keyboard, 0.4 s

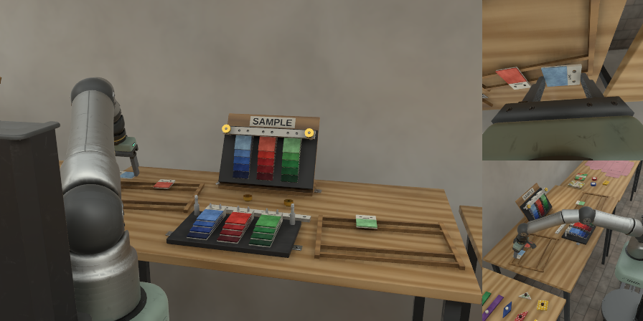R -382 476 1514, 8 95 31, -97 0 25, 71. Base. Camera 533, 0 28 96, 100 1 0

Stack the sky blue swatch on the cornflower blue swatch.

> d61 r19 s59 e33 x5
